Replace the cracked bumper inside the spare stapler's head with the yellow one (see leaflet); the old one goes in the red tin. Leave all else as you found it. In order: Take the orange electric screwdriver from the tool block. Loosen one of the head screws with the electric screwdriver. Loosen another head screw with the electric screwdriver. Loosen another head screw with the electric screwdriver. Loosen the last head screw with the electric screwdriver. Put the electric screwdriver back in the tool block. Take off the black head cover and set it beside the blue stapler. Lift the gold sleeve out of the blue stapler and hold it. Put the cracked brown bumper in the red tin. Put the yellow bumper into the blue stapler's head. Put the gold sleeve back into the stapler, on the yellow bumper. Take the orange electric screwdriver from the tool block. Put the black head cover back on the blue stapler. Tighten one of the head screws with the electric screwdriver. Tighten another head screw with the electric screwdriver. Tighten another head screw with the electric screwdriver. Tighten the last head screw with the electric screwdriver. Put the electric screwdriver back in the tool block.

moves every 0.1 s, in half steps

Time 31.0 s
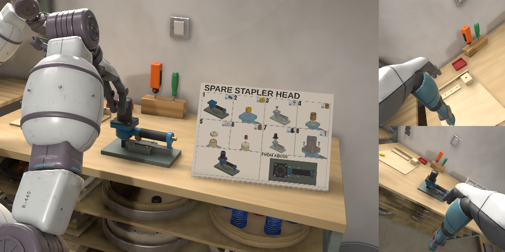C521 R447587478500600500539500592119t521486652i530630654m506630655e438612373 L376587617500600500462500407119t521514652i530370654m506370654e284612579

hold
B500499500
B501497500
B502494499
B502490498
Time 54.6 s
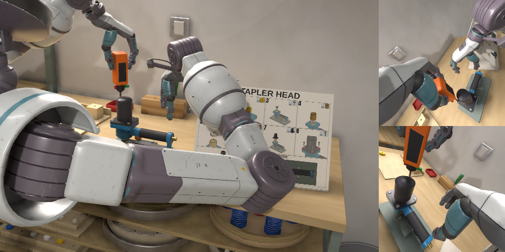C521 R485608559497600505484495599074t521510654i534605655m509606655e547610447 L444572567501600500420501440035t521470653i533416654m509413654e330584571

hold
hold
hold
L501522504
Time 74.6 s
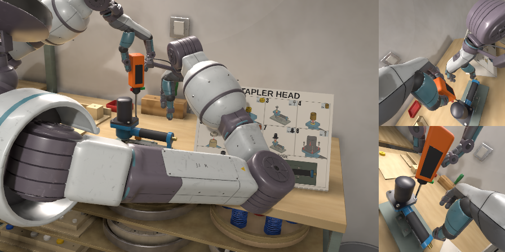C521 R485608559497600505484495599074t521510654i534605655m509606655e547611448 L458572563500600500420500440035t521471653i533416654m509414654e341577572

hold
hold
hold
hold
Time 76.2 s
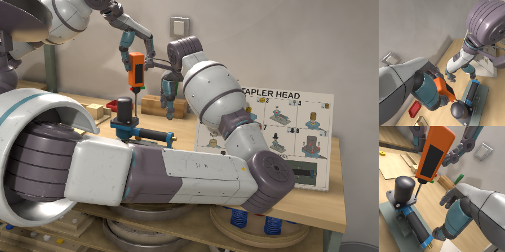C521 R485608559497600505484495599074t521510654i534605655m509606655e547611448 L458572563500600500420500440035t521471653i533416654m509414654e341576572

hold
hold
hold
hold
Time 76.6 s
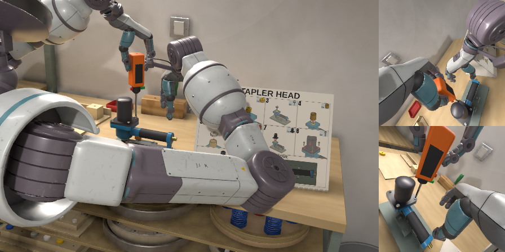C521 R485608559497600505484495599074t521510654i534605655m509606655e547611448 L458572563500600500420500440035t521471653i533416654m509414654e341576572

hold
hold
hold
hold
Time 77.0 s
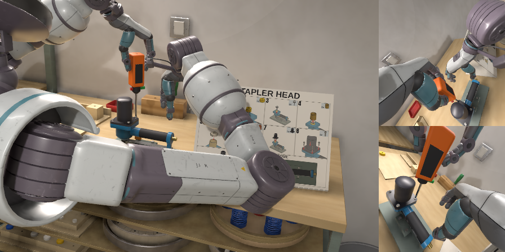C521 R485608559497600505484495599074t521510654i534605655m509606655e547611448 L458572563500600500420500440035t521471653i533416654m509414654e341576572

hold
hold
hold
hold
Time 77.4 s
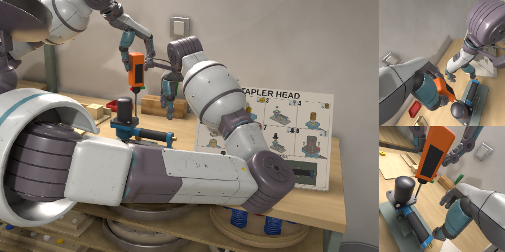C521 R485608559497600505484495599074t521510654i534605655m509606655e547611448 L458572563500600500420500440035t521471653i533416654m509414654e341576572

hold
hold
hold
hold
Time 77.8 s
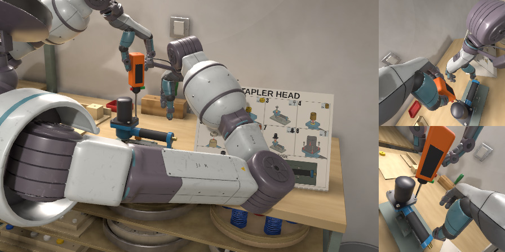C521 R485608559497600505484495599074t521510654i534605655m509606655e547611448 L458572563500600500420500440035t521471653i533416654m509414654e341576572

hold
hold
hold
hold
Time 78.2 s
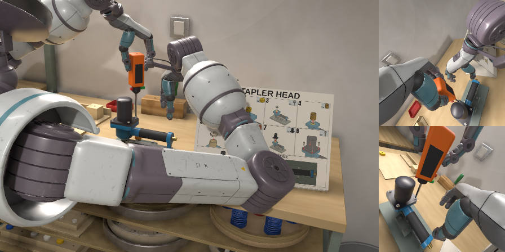C521 R485608559497600505484495599074t521510654i534605655m509606655e547611448 L458572563500600500420500440035t521471653i533416654m509414654e341576572

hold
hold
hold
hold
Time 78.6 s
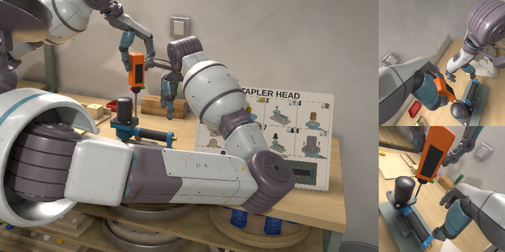C521 R485608559497600505484495599074t521510654i534605655m509606655e547611448 L458572563500600500420500440035t521471653i533416654m509414654e341576572

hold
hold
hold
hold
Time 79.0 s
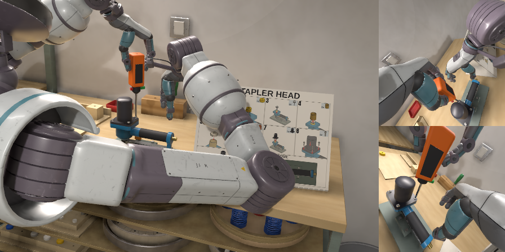C521 R485608559497600505484495599074t521510654i534605655m509606655e547611448 L458572563500600500420500440035t521471653i533416654m509414654e341576572

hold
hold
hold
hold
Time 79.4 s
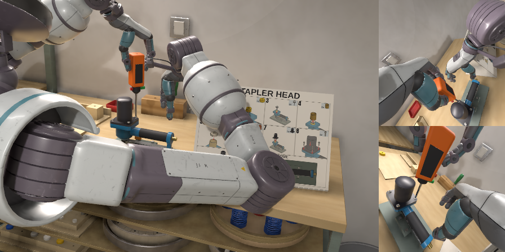C521 R485608559497600505484495599074t521510654i534605655m509606655e547611448 L458572563500600500420500440035t521471653i533416654m509414654e341576572

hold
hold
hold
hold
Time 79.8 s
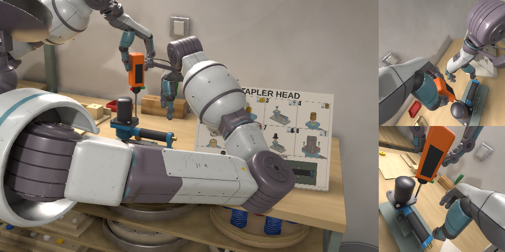C521 R485608559497600505484495599074t521510654i534605655m509606655e547611448 L458572563500600500420500440035t521471653i533416654m509414654e341576572

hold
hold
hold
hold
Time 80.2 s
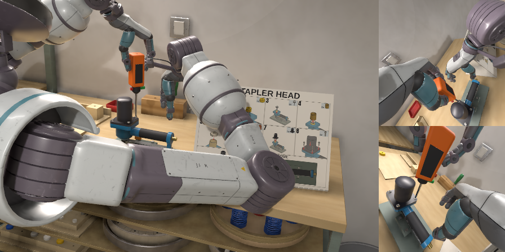C521 R485608559497600505484495599074t521510654i534605655m509606655e547611448 L458572563500600500420500440035t521471653i533416654m509414654e341576572

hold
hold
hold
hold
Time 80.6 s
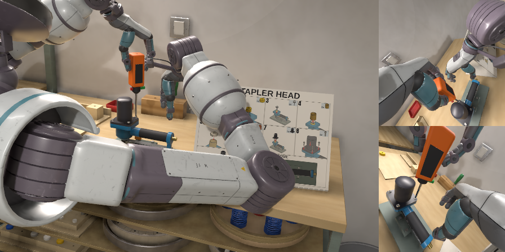C521 R485608559497600505484495599074t521510654i534605655m509606655e547611448 L458572563500600500420500440035t521471653i533416654m509414654e341576572

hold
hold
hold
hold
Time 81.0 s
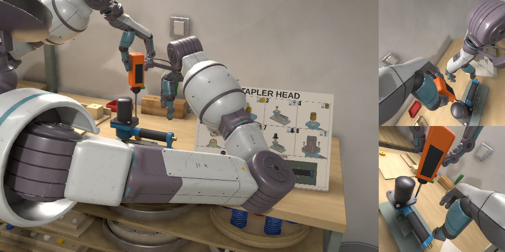C521 R485608559497600505484495599074t521510654i534605655m509606655e547611448 L458572563500600500420500440035t521471653i533416654m509414654e341576572

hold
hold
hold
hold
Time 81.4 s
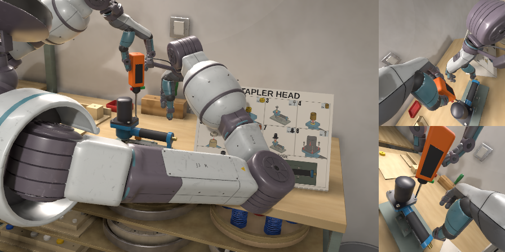C521 R485608559497600505484495599074t521510654i534605655m509606655e547611448 L458572563500600500420500440035t521471653i533416654m509414654e341576572

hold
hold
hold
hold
